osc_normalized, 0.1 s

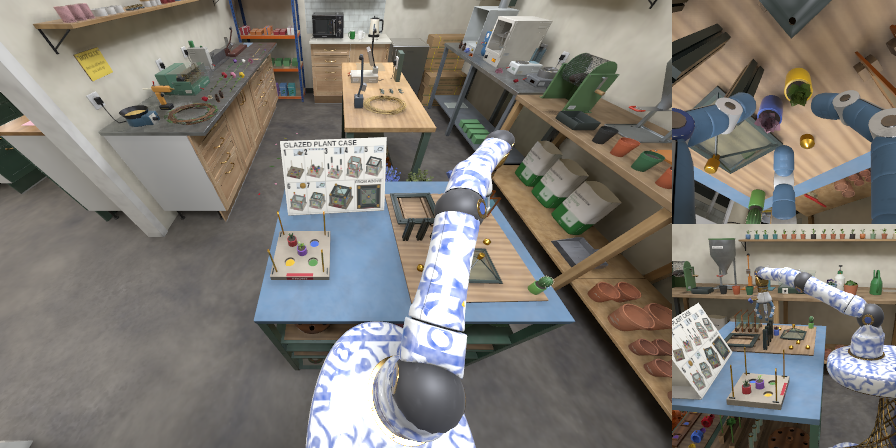R 593 -315 1026, -8 -1 -100, 32 -95 -2, 48, tips 0 -33 146, 28 16 146, -28 16 146. Base. Head 0 49. Camera 19 150 1606, 66 0 -75, 0 -100 0

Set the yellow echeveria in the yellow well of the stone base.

[0.002, -0.017, -0.050, -0.003, 0.004, -0.016, 0.32, 0.000, 0.000, 0.000, 0.000, 0.000, 0.000, 0.000, 0.000, 0.000, 0.000, 0.000, 0.000, 0.000, 0.000]
